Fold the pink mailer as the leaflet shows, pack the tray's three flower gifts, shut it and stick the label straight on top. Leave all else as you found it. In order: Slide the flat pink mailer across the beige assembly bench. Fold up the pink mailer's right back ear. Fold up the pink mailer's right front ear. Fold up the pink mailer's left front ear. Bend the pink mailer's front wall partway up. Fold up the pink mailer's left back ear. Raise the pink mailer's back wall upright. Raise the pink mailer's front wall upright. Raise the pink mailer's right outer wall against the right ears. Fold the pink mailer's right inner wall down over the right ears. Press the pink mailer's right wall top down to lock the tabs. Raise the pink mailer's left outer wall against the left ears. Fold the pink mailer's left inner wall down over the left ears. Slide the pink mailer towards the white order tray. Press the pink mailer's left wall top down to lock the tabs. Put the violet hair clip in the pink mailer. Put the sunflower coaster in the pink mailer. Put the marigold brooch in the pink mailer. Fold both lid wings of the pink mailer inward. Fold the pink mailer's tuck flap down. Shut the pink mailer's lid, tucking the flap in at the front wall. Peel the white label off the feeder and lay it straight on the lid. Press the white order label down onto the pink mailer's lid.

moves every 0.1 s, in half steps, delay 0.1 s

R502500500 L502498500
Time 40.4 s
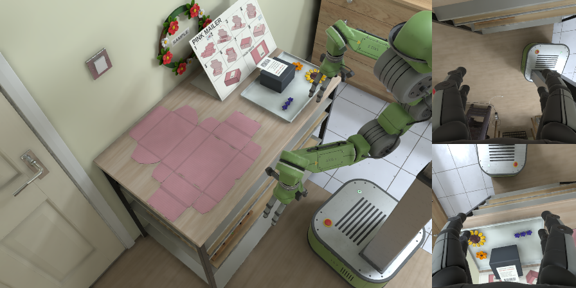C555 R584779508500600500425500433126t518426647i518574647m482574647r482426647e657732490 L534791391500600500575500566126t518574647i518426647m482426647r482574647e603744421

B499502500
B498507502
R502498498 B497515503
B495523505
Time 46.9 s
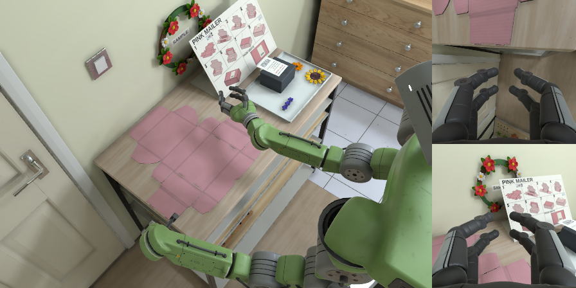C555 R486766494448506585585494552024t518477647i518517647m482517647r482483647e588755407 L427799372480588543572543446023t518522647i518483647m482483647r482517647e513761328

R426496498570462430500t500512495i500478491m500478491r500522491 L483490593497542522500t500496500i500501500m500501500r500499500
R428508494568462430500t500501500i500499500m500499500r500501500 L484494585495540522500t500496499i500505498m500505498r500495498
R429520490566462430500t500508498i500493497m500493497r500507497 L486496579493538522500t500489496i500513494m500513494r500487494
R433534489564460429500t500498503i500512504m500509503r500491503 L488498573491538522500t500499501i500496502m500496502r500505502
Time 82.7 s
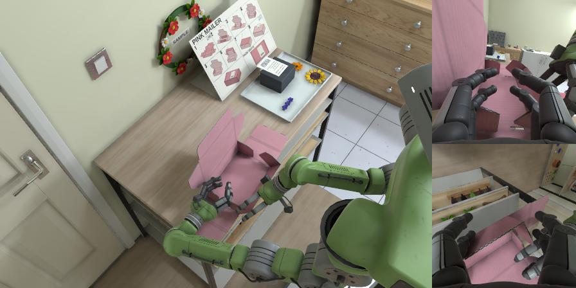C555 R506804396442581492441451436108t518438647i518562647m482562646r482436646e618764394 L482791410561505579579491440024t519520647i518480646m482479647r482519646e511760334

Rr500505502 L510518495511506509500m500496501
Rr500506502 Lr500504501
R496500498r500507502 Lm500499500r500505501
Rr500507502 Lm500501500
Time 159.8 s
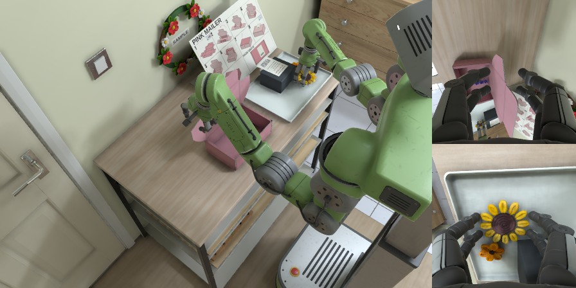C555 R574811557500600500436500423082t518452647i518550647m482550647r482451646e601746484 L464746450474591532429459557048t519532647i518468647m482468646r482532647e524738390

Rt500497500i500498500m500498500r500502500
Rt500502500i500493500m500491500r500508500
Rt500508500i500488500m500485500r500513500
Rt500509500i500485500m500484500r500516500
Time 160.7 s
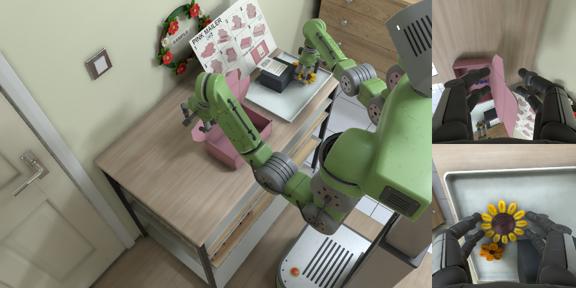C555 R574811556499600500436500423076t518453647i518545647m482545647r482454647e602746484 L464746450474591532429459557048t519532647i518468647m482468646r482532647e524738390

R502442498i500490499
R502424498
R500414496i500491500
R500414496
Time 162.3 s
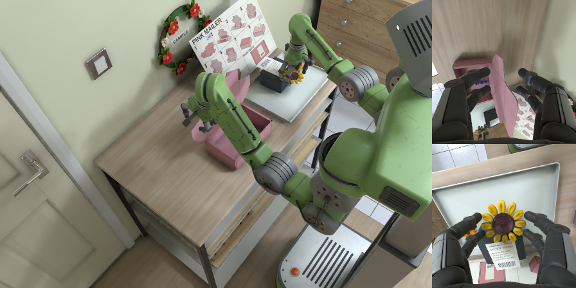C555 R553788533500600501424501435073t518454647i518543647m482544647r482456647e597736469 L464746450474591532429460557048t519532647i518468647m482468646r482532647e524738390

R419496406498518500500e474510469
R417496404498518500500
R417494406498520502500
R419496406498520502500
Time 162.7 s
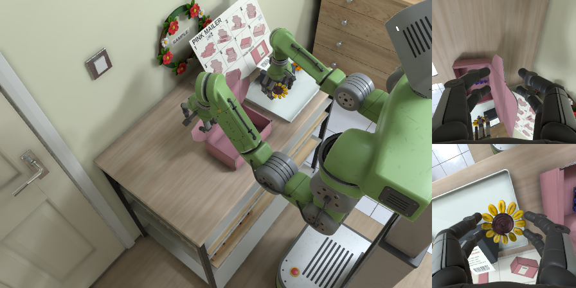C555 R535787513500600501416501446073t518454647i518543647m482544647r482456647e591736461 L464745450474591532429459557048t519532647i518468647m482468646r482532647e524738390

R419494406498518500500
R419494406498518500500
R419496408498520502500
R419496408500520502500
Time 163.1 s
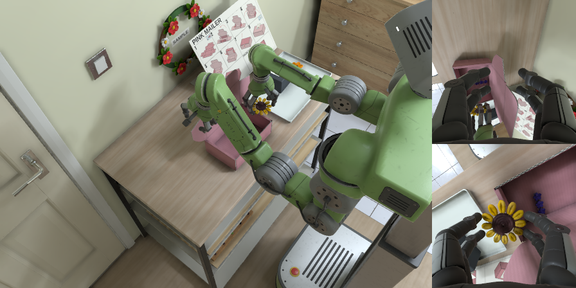C555 R517786493501600500409501459073t518454647i518543647m482544647r482456647e584733456 L464745450474591532429459557048t519532647i518468647m482468646r482532647e524738390

R421496408500518502500
R423500412498518502500
R430512420498516502500
R455546446500510502500
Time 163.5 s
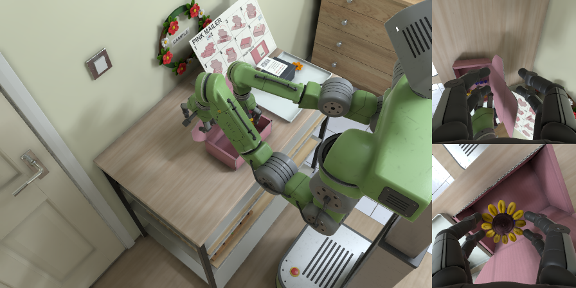C555 R499786473500600500404500473073t518454647i518543647m482544647r482456647e573729450 L464746450474591532429459557048t519532647i518468647m482468646r482532647e524738390

R483578477500504502500
R498588496
R504580504
R506564504
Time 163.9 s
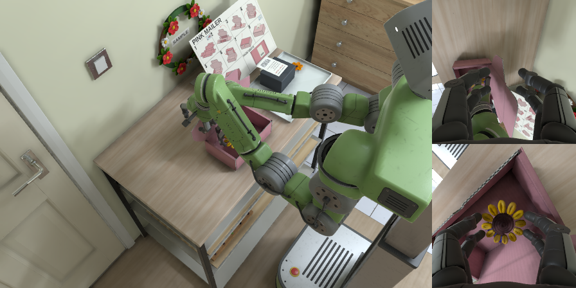C555 R492800466500600500403501478073t518454647i518543647m482544647r482456647e567734448 L463746450474591533429459557048t519532647i518468647m482468646r482532647e524738389

R504546502
R502522500
Ri500492499r500512499
R504506502
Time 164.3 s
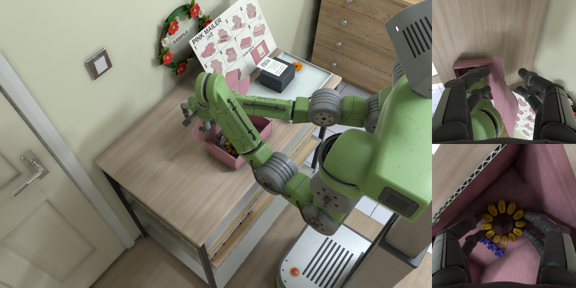C555 R492810466500600501403500478072t518454647i518543647m482544647r482455646e567738448 L464745450474591533429459557048t519532647i518468647m482468646r482532647e524738389

Re500534502
Re500534502
Re500530502
hold
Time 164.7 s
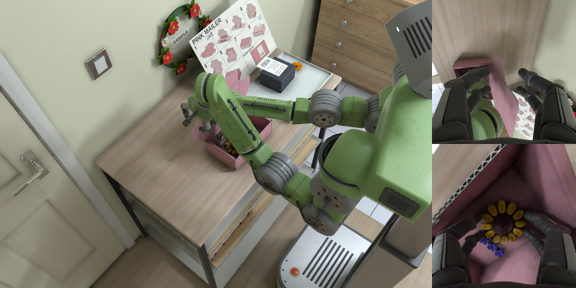C555 R492810466500600501403500478072t518454647i518543647m482544647r482455646e567739448 L464746450474591533429459557048t519532647i518468647m482468646r482532647e524738390

hold
R502504502498500500500t500503500i500494500m500493500r500510500
Rt500501500i500498500m500498500r500503500
Rt500499500i500501500m500501500r500499500
R504504500t500499500i500501500m500501500r500499500
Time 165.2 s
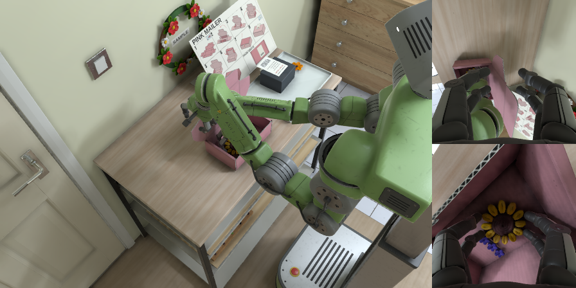C555 R492810466501600501402501478074t518454647i518544647m482544647r482454646e567739448 L464746450474591533429459557048t519532647i518468647m482468646r482532647e524738390

Rt500498500i500502500m500502500r500498501
Rt500497500i500502500m500502500r500498501
Rt500495500i500507500m500506500r500495501
Ri500506500
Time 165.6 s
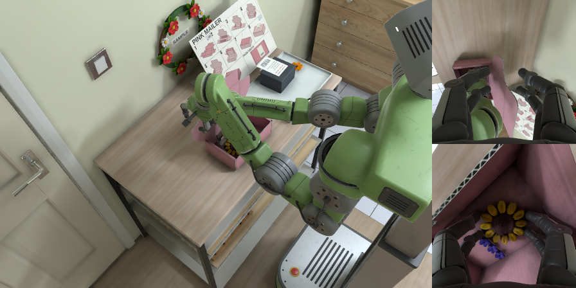C555 R492811466501600500402501478079t518451647i518546647m482547647r482452646e567739448 L464746450474591533429460557048t519532647i518468647m482468646r482532647e524738390

Rt500498500r500497500
hold
R502496500t500501500
R502482500e500500502
R502464500e502500500
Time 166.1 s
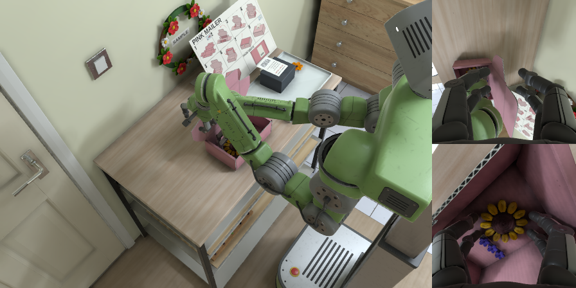C555 R492810466500600500403500478087t518448647i518551647m482551647r482448646e567739448 L464745450474591533429459557048t519532647i518468647m482468646r482532647e524738389

R504440500e502488500
R504418502
R513414515500492500500r500501500
R526426535500484500500
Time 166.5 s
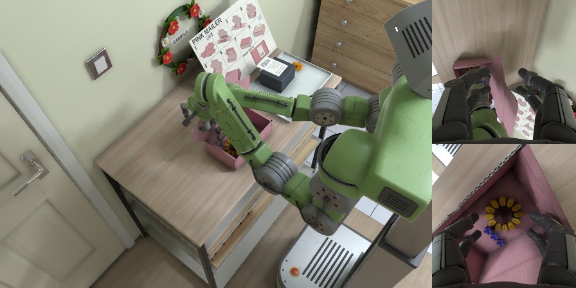C555 R492798466500600500402500478087t518449647i518552647m482551647r482448646e568736448 L464745450474591533429459557048t519532647i518468647m482468646r482532647e524738390

R543456560500472500500
R558486581500462500500
R565500591500456502500
R565500591502456502500
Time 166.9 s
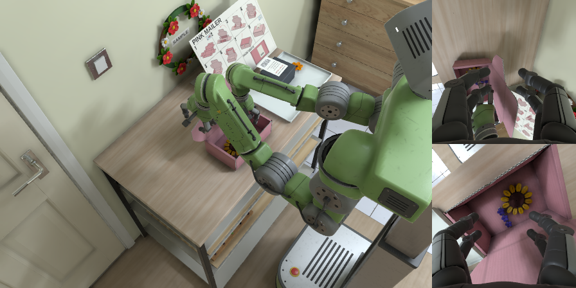C555 R501788478499600500409499459087t518449647i518552647m482551647r482449646e574734452 L464746450474591533429459557048t519532647i518468647m482468646r482532647e524738389

R565500591502458500500
R565500589502456500500 L502498498
R565500589502456500500
R565500589504456500500
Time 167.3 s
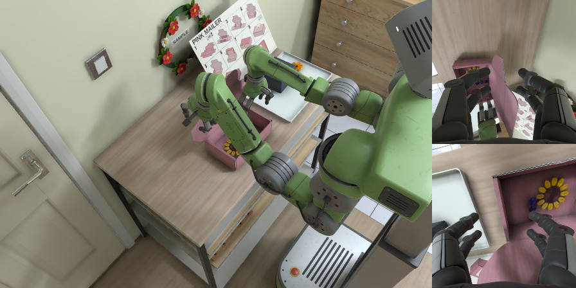C555 R515788499498600500428498431087t518449647i518552647m482551647r482449646e582738459 L464745450474591533429459557048t519532647i518468647m482468646r482532647e524738389

R563498589504458502500
R563500589502458502500
R565500589502456500500
R565500589504456500500
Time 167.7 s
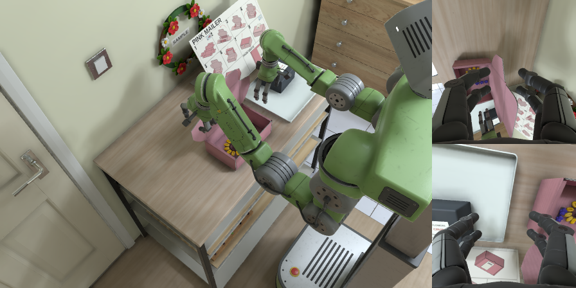C555 R528789519497600500453498412087t518449647i518552647m482551647r482449646e587740467 L464745450474591533429459557048t519532647i518468647m482468646r482532647e524738389

R563500589504456502500
R563498589504456502500
R561498587504454500500
R559500585504452498500
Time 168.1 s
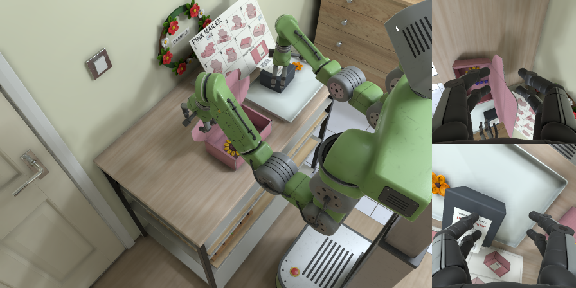C555 R542789539496600500485499401087t518449647i518552647m482551647r482449646e590741477 L464745450474591533429459557048t519532647i518468647m482468646r482532647e524738389

R559502585504448498500
R556502583504444498500
R554502583504444496500
R552504579504446496500
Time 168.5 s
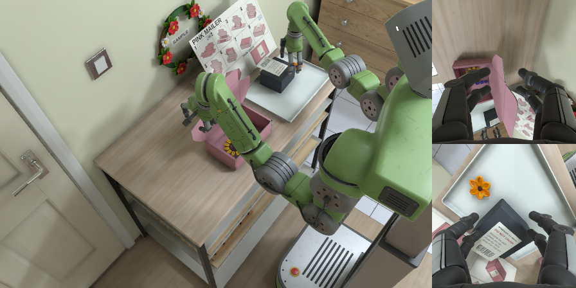C555 R555790558497600499525500403087t518449647i518552647m482551647r482449646e592739490 L464745450474591533429459557048t519532647i518468647m482468646r482532647e524738389

R541516564502454498500
R530526544502466498500
R517520521504482498500e501506518
hold
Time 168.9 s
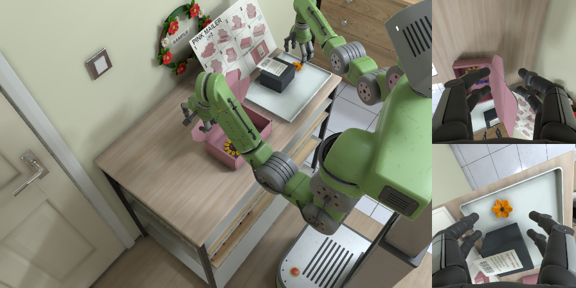C555 R565793572499600499556499417087t518449647i518552647m482551647r482449646e594736501 L464745450474591532429459557048t519532647i518468647m482468646r482532647e524738389

R498498496
hold
R500502496500500500500t500502500i500498500m500498500r500503500e498488502
R498526496t500505500i500492500m500492500r500506500
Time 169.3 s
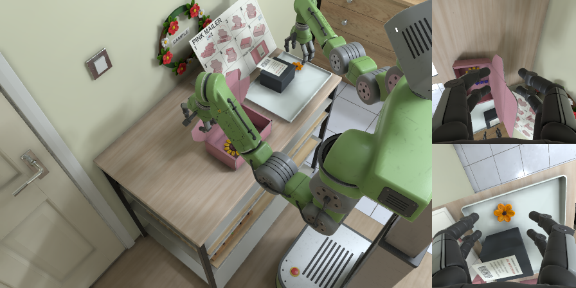C555 R565794573500600500558500418087t518449647i518552647m482551647r482449646e594737501 L464745450474591532429460557048t519532647i518468647m482468646r482532647e524738390

R494548496i500496500m500496500
R494560494i500495500m500495500r500506500
R498556496i500495500m500495500r500505500
R500548496t500501500
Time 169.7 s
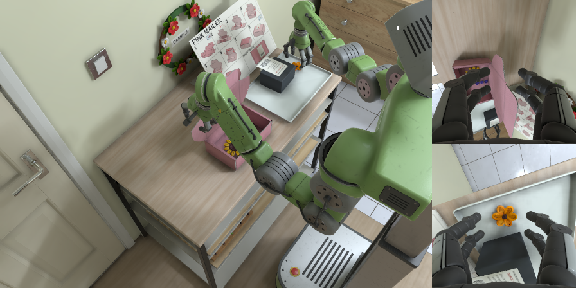C555 R565803573500600500558500418077t518453647i518546647m482546647r482454646e594738501 L464745450474591532429459557048t519532647i518468647m482468646r482532647e524738389

R502534496t500502500i500497500m500497500
R500516496t500504500
R500504496t500501500i500497500m500497500r500503500
Rt500505499i500491499m500491499r500509499
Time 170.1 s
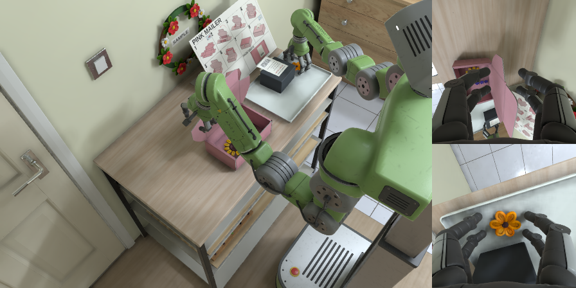C555 R565811573500600500558500418071t518456647i518543647m482543647r482458646e593739502 L464745450474591532429459557048t519532647i518468647m482468646r482532647e524738389

Rt500502500i500499500m500499500r500500501
Rt500502500i500498500m500498500r500502500
Rt500506500i500494500m500494500r500505500
Rt500512500i500488500m500488500r500510500
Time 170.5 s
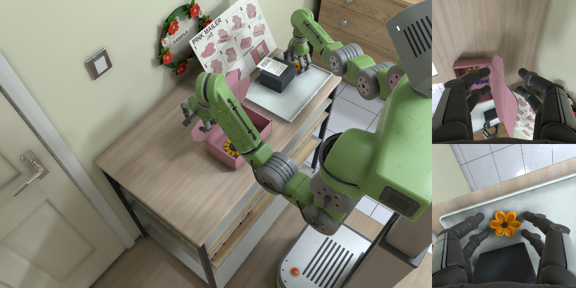C555 R565811573500600500558500418066t518459647i518541646m482540646r482463646e593739502 L464745450474591532429459557048t519532647i518468647m482468646r482532647e524738389

Rt500512500r500512500
Rt500512500i500488500m500488500r500512500
Rt500511500i500488500m500488500r500510500
Rt500501500i500499500m500495500r500500501
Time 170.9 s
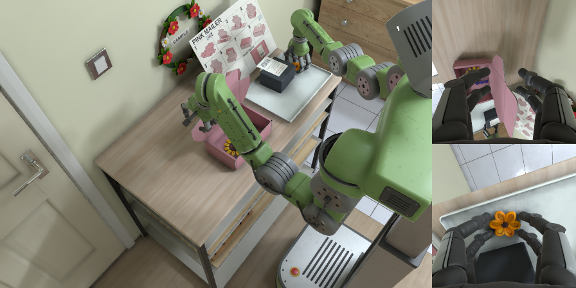C555 R565811573500600500558500418047t518471647i518534647m482532647r482473646e593739502 L464745450474591533429459557048t519532647i518468647m482468646r482532647e524738389

Rt500503499i500493499m500494499r500504499
Rt500506497i500487497m500489497r500509497
Rt500510497i500484496m500485496r500513496
R500502498r500512496
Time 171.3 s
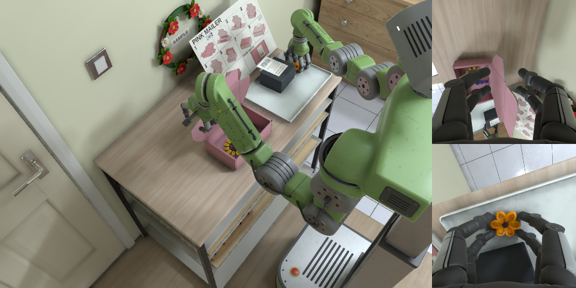C555 R565811573500600500558500418043t518473646i518533646m482531647r482475646e593739502 L464745450474591532429459557048t519532647i518468647m482468646r482532647e524738390

R500488498t500508498i500486497r500511497
R500468496
R500442496
R502422496m500489498
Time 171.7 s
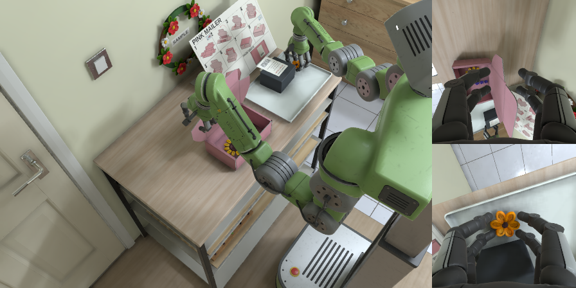C555 R564807573500600500558500418041t518474646i518531646m482529646r482476646e593739501 L464746450474591532429460557048t519532647i518468647m482468646r482532647e524738389

R502412496
R502414496
R502446496
hold
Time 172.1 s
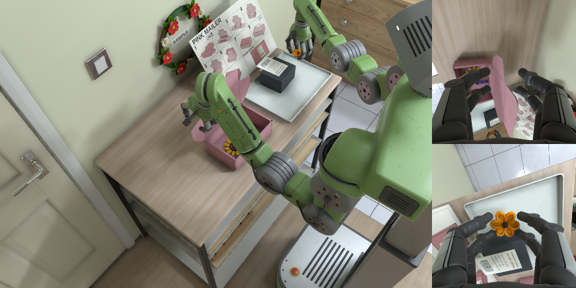C555 R565790573500600501558501418041t518474646i518530646m482529646r482476646e594734501 L464745450474591532429459557048t519532647i518468647m482468646r482532647e524738389

R500498498
hold
R497496490500498500500
R483496451498492506500
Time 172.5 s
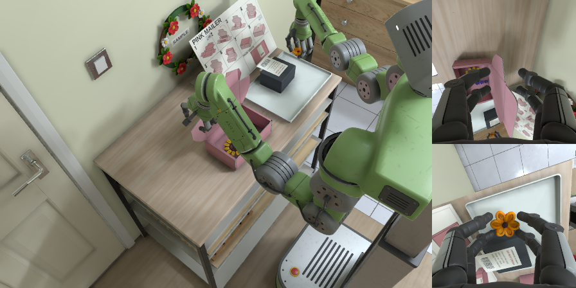C555 R564789573500600500558500418040t518474646i518530646m482529646r482476646e594733501 L464745450474591532429460557048t519532647i518468647m482468646r482532647e524738389

R467496408499486514500
R460496388499482518500
R460496386497482518500
R458496386497482516500e512542425 Le498498502
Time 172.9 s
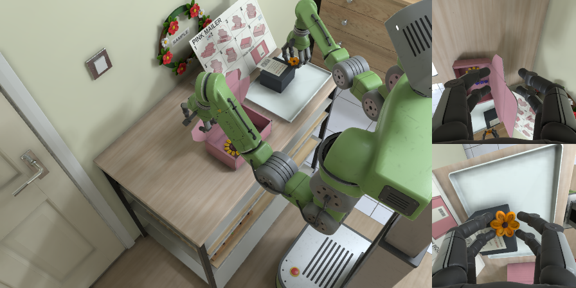C555 R557788555490599499566506425040t518474646i518530646m482529646r482476646e595742489 L464745450474591532429460557048t519532647i518468647m482468646r482532647e524738389

R458498388497482516500
R458498390497482518500
R458498390499482518500
R454498388499484516500
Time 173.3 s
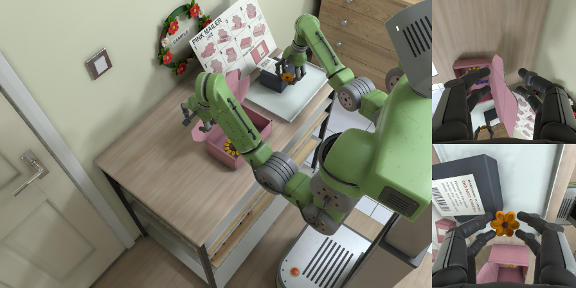C555 R547788531478597497574515434040t518474646i518530646m482529646r482476646e599750471 L464746450474591532429460557048t519532647i518468647m482468646r482532647e524738389

R450496390499486512500
R434496395500490502500
R419494404499496490500
R407492415501502480500
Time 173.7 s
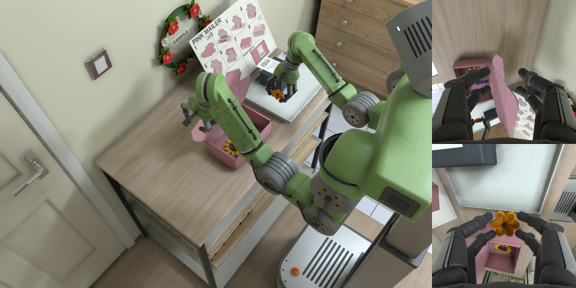C555 R534787508474596496578519441040t518474646i518530646m482529646r482476646e601754458 L464745450474591532429459557048t519532647i518468647m482468646r482532647e524738389

R400494421503506474500
R398496423503508472500
R406504429503508474500
R439538451503504482500
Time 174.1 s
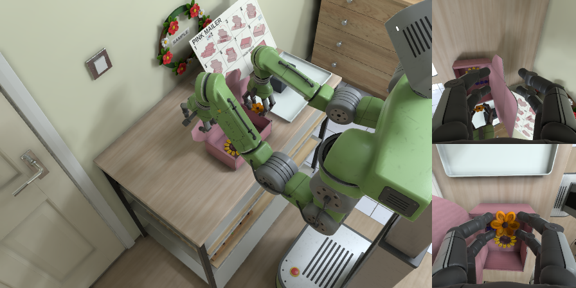C555 R513787491494600499578504437040t518474646i518530646m482529646r482476646e585747456 L464746450474591532429459557048t519532647i518468647m482468646r482532647e524738389

R473574475502502492500
R496590492
R504586502
R506568504
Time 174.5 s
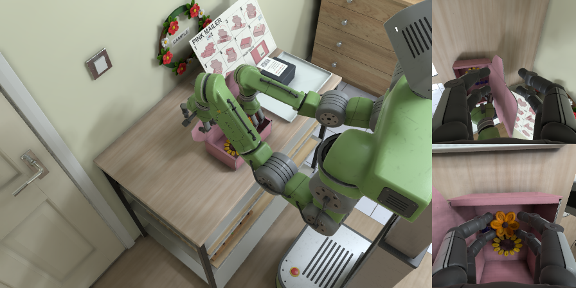C555 R507802486501600500577499436040t518474646i518530646m482529646r482476646e576748455 L464745450474591533429459557048t519532647i518468647m482468646r482532647e524738389

R504546502
R502524500
hold
hold
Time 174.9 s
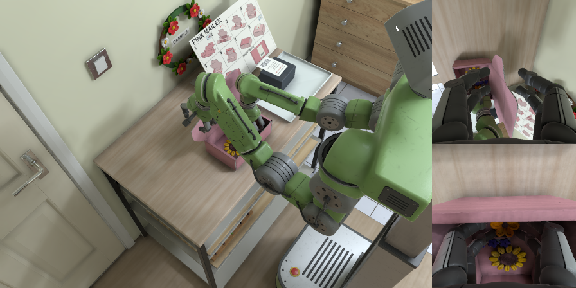C555 R507811486500600500577500436040t518474646i518530646m482529646r482476646e577753455 L464746450474591532429460557048t519532647i518468647m482468646r482532647e524738389

R504498500
hold
hold
R504498500
hold
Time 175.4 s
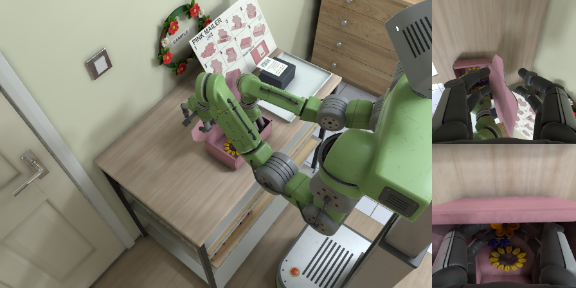C555 R507811487500600500577500436040t518474646i518530646m482529646r482476646e578753455 L464746450474591532429460557048t519532647i518468647m482468646r482532647e524738389

R504498500
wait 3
Rt500504499i500494499m500494499r500505499
Rt500501500i500499500m500499500r500501500
Rt500499500i500501500m500501500r500499500
Rt500498500i500502500m500502500r500499500
Rt500498500i500502500m500502500r500498500
Rt500498500i500502500m500502500r500498500
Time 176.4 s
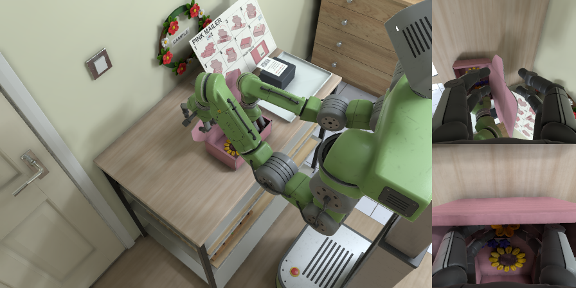C555 R507811487500600500577500436045t518471647i518533646m482531647r482474646e578753455 L464745450474591532429459557048t519532647i518468647m482468646r482532647e524738389

Rt500494500i500506500m500506500r500490500
Rt500494500m500505500r500491500
Ri500503500m500503500
Ri500499500
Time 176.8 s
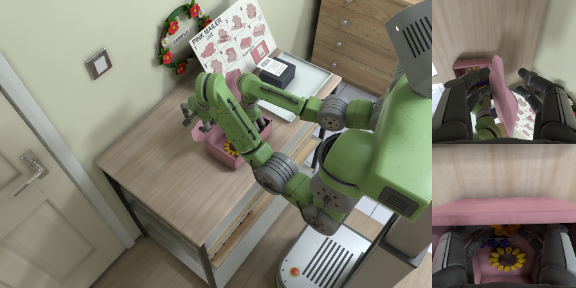C555 R507811487500600500577500436056t518466647i518538646m482536647r482466646e578753455 L464746450474591532429459557048t519532647i518468647m482468646r482532647e524738389

R502490500i500498500
R502476500
R502454498
R502432498
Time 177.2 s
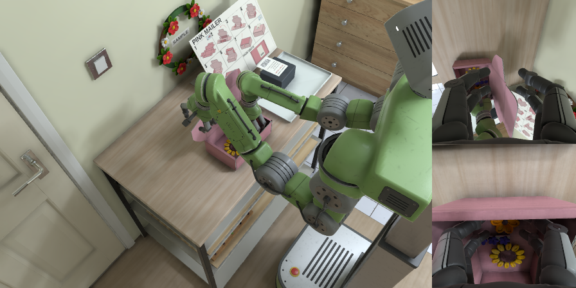C555 R507808487500600500577500436055t518465647i518536646m482536647r482465646e578752455 L464746450474591532429460557048t519532647i518468647m482468646r482532647e524738389

R506416498504500502500
R512410497508498504500
R530412494520492509500
R556420493543486518500
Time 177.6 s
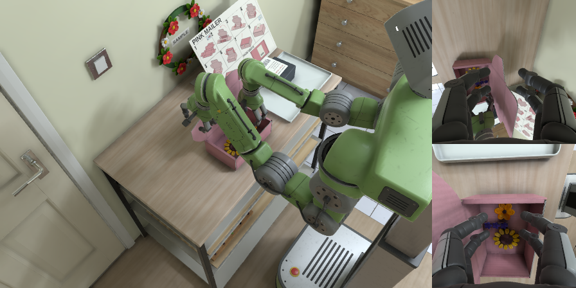C555 R509789487497600505578506437055t518465647i518536646m482536647r482465646e579746454 L464746450474591532429460557048t519532647i518468647m482468646r482532647e524738389

R560424501547488524500
R543418522531494522500
R518418543511498519500
R497424556497502516500
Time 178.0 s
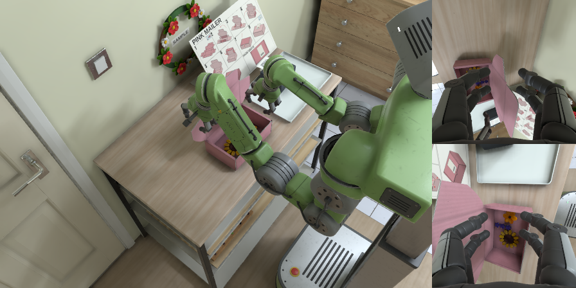C555 R519772490479593530578534448055t518465647i518536646m482536647r482465646e593752446 L464745449474591533429459557048t519532647i518468647m482468646r482532647e524737389

R487426561491502515500
R485424559489502515500
R487422557489504515500
R489420555487504517500
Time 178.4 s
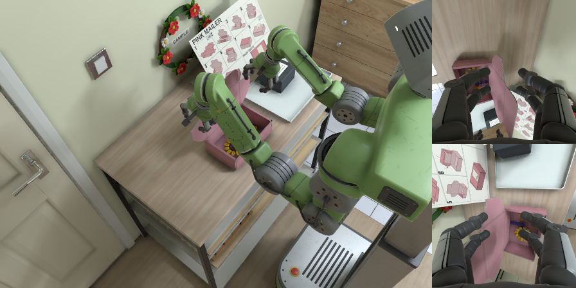C555 R515756503469592524573539444055t518465647i518536646m482536647r482465646e589744453 L463746450474591532429460557048t519532647i518468647m482468646r482532647e524738389

R494438542491502513500
R499472520496502506500
hold
hold
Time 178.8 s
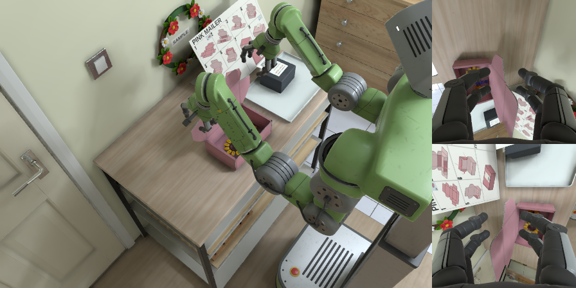C555 R514746510463591519569540440055t518465647i518536646m482536647r482465646e586735461 L464745450474591532429459557048t519532647i518468647m482468646r482532647e524738389

hold
R502498498
R500502500500500498500t500503500i500497500m500497500r500502500 L500502500500500498500t500497500i500504500m500502501r500497500
R488520505491500490500t500508500i500492500m500492500r500508500 L495518512491502490500t500495500i500506500m500508501r500495500
